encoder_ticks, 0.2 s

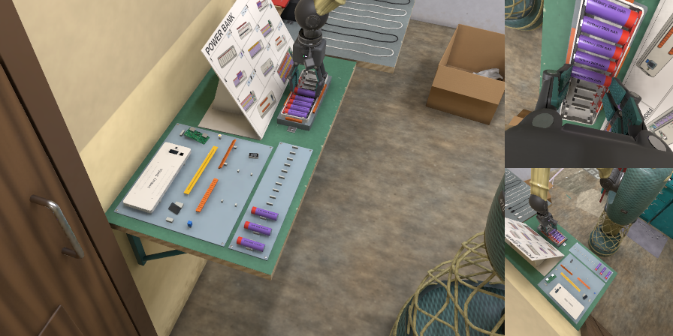R joints 156 26 -10 115 -31 -40 -70, 620 -456 53, 0 0 -100, 96 -28 0, 64. Torso joints 519. Camera 650 665 926, 8 -67 -74, -100 -9 -3
3827,2349,1931,3355,1692,1596,1254,64,519

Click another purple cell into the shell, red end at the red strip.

3819,2351,1933,3352,1693,1596,1253,54,519
